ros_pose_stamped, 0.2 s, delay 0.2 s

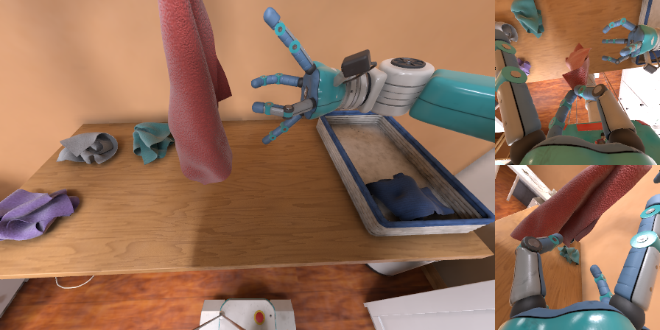R 432 -19 216, 0 100 -5, 100 0 1, 63, tips 0 -37 124, 98 0 107, 0 39 123, -98 0 107. L 404 74 400, 0 0 -100, 62 -78 0, 0, tips 0 3 121, 98 0 107, 0 -10 123, -99 0 106. Base. Head 0 48. Camera 155 0 354, 67 0 -74, 0 -100 0
right_pose: {position: {x: 0.4323, y: -0.0189, z: 0.2161}, orientation: {x: -0.510, y: -0.516, z: -0.488, w: 0.485}}
right_gripper: {position: 0.0629}
right_thumb: {thumb_x: 0.0000, thumb_y: -0.0368, thumb_z: 0.1236}
right_index: {index_x: 0.0982, index_y: 0.0000, index_z: 0.1066}
right_middle: {middle_x: 0.0000, middle_y: 0.0395, middle_z: 0.1230}
right_ring: {ring_x: -0.0981, ring_y: 0.0000, ring_z: 0.1065}
left_pose: {position: {x: 0.4039, y: 0.0739, z: 0.3996}, orientation: {x: 0.944, y: 0.329, z: 0.001, w: 0.000}}
left_gripper: {position: 0.0000}
left_thumb: {thumb_x: 0.0000, thumb_y: 0.0026, thumb_z: 0.1205}
left_index: {index_x: 0.0983, index_y: 0.0000, index_z: 0.1066}
left_middle: {middle_x: 0.0000, middle_y: -0.0105, middle_z: 0.1232}
left_ring: {ring_x: -0.0989, ring_y: 0.0000, ring_z: 0.1060}
base: {forward: 0.0000, left: 0.0000, turn_left: 0.000}
head: {pan: 0.001, tilt: 0.838}

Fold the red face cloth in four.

right_pose: {position: {x: 0.4322, y: 0.0098, z: 0.2193}, orientation: {x: -0.506, y: -0.512, z: -0.493, w: 0.489}}
right_gripper: {position: 0.0627}
right_index: {index_x: 0.0983, index_y: 0.0000, index_z: 0.1065}
right_middle: {middle_x: 0.0000, middle_y: 0.0396, middle_z: 0.1227}
right_ring: {ring_x: -0.0982, ring_y: 0.0000, ring_z: 0.1064}
left_pose: {position: {x: 0.4038, y: 0.0738, z: 0.3997}, orientation: {x: 0.944, y: 0.329, z: 0.000, w: 0.000}}
left_thumb: {thumb_x: 0.0000, thumb_y: -0.0021, thumb_z: 0.1177}
left_index: {index_x: 0.0987, index_y: 0.0000, index_z: 0.1065}
left_middle: {middle_x: 0.0000, middle_y: 0.0020, middle_z: 0.1164}
left_ring: {ring_x: -0.0993, ring_y: 0.0000, ring_z: 0.1056}
base: {forward: -0.0001, left: 0.0000, turn_left: 0.000}
head: {pan: 0.002, tilt: 0.838}
